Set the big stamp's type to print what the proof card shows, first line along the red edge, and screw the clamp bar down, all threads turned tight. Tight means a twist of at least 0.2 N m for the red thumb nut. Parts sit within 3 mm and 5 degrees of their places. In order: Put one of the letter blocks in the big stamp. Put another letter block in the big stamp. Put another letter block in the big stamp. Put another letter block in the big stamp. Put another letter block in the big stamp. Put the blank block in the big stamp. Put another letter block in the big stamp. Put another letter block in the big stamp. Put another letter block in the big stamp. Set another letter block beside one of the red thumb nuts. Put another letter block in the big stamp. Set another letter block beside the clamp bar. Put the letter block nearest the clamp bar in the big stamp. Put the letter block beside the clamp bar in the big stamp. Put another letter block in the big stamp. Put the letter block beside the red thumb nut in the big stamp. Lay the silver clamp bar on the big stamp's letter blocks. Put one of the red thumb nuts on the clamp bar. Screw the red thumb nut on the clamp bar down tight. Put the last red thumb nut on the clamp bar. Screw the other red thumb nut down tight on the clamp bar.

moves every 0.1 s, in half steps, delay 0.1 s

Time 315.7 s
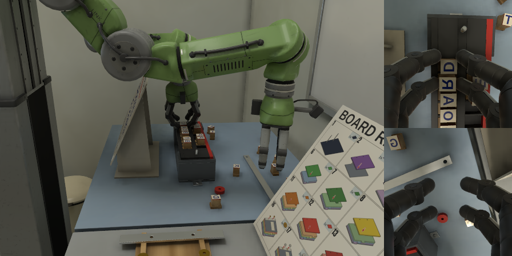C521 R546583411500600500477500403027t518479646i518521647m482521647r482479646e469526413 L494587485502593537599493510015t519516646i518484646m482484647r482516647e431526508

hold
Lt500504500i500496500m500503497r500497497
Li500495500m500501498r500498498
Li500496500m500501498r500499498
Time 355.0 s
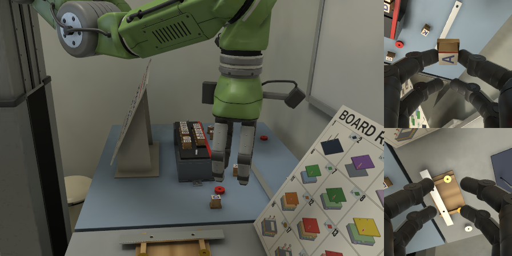C521 R518563361500600500477500403028t518478647i518521647m482522647r482478647e455514403 L533551466524595480574495567016t519516647i518483647m482487645r482511645e452524502

L439504471502384500500m500499500r500501500e453508484
L441506471502384500500t500497499i500505499
L443512473502384500500i500504499r500501501
L445522474502382500500
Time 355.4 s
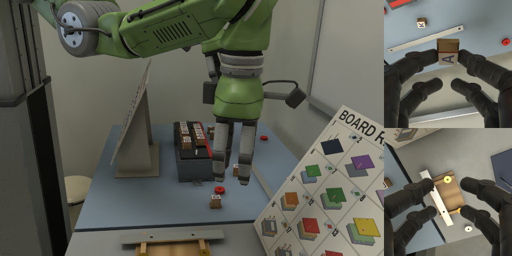C521 R519563361500600500477500403028t518478647i518521647m482522647r482478647e455514403 L521552461531595506500493600017t519516647i518483647m482486645r482512645e444523499

L451532476502382502500m500499500
L459540478502384502500
L467552483502384502500r500501500
L473560487502384502500
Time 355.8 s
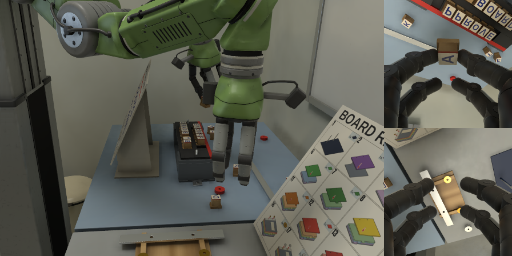C521 R519563361500600500477500403028t518478647i518521647m482522647r482478647e455514403 L512561457514595529426491567017t519516647i518483647m482485645r482512646e448516491

L480570493500388502500e541476470
L486574497500394502500e543488478
L492568500498418502500i500505498r500499499
L496552502498448500500m500501500
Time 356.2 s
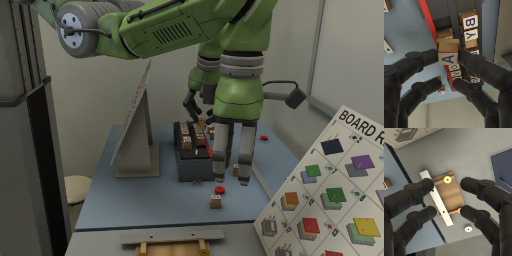C521 R519563361500600500477500403028t518478647i518521647m482522647r482478647e455514403 L509574455491594533401489506017t519516647i518483647m482485645r482513646e455512486

L496532504498474500500i500506498r500499499
Lt500495498i500507498m500502499r500498499
L498500500
Lm500502500
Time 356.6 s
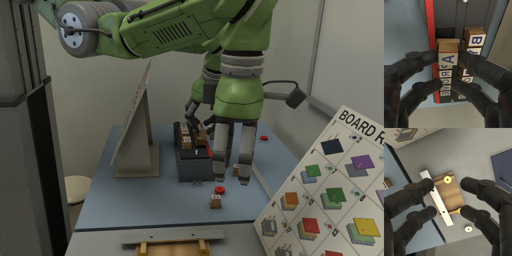C521 R519563361500600500477500403028t518478647i518521647m482522647r482478647e455514403 L508580455486594530401488489016t519516647i518483647m482487645r482511645e458512486

L498500502t500495498i500508497m500502500r500498500
L498512504500502498500i500509497
L500526504i500508498
L498528502i500507498r500501500
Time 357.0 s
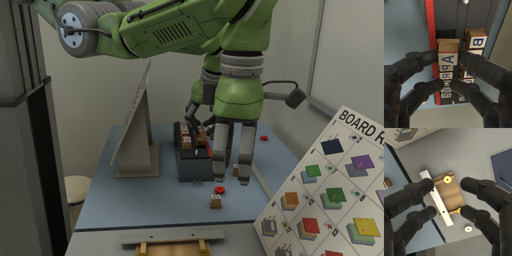C521 R519563361500600500477500403028t518478647i518521647m482522647r482478647e455514403 L508582456486594530401489490016t519515647i518484647m482488645r482509645e458513486

L498520502t500496499i500506498m500499500
L496512502t500497499i500505498m500498501r500502501
L498506502r500502501
L502502500m500498501
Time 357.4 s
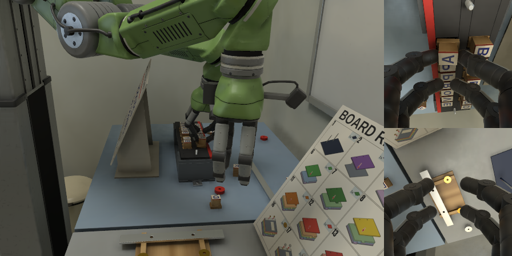C521 R519563361500600500477500403028t518478647i518521647m482522647r482478647e455514403 L509586456487594530401489490016t519516647i518483647m482487645r482511645e458515485

L504502502i500504499
L500504502500500494500r500501500
L492506502500500490500
L492504502500500490500i500505499
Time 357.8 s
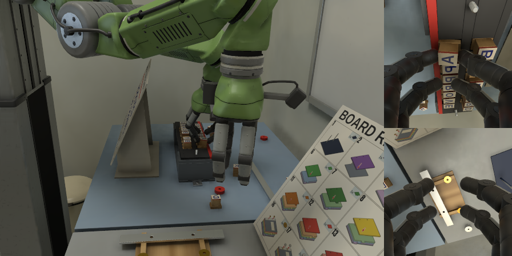C521 R519563361500600500477500403028t518478647i518521647m482522647r482478647e455514403 L509587455490595530401493490017t519516647i518483647m482486646r482512645e457516486

hold
L498500502t500496499i500506498m500500499r500499500
hold
hold
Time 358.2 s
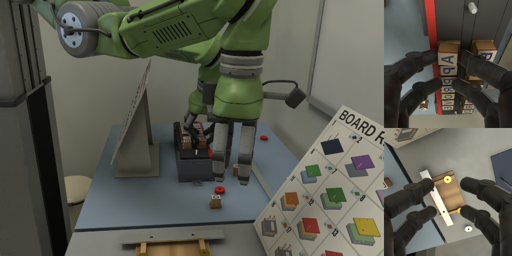C521 R519563361500600500477500403028t518478647i518521647m482522647r482478647e455514403 L508587456492595530401495490016t519516647i518484647m482486645r482512645e456516486

hold
Lt500498499i500503499
Lt500499500i500501500
Lt500501500i500499500m500499500r500501500
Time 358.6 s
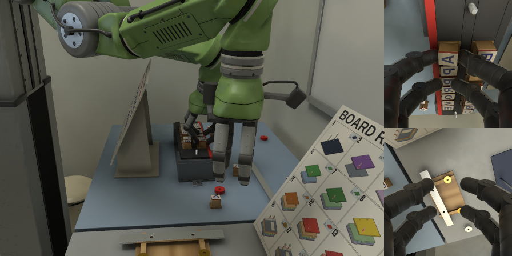C521 R519563361500600500477500403028t518478647i518521647m482522647r482478647e455514403 L508587455492595530401495490018t519517647i518483647m482486645r482511645e456516486

Lt500502500i500498500m500498500r500502500
Lt500502500i500498500m500497500r500503500
Lt500503500i500497500m500497500r500504500
Lm500497501r500505501
Lr500505501
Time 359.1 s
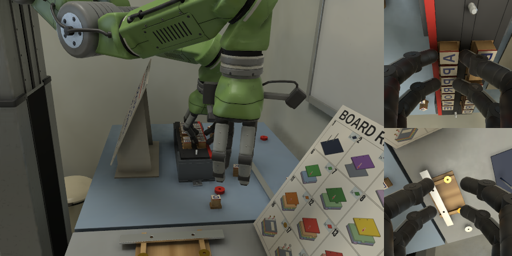C521 R519563361500600500477500403028t518478647i518521647m482522647r482478647e455514403 L509587455492595530401495490023t519520647i518480647m482483645r482515645e456516486

Lm500498502r500504501
Lm500498501
Lt500500499r500502500
Lm500499500
L498496502r500501500
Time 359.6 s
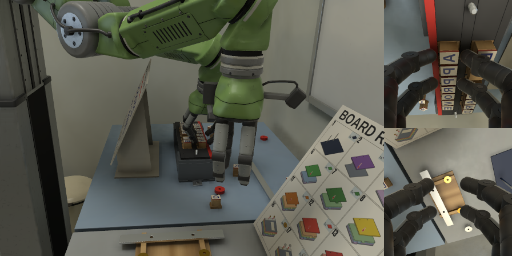C521 R519563361500600500477500403028t518478647i518521647m482522647r482478647e455514403 L508587456492595530401495490025t519520646i518479647m482480647r482520646e456516486

L498488502
L498476502
L498454502
L498430498496500500500
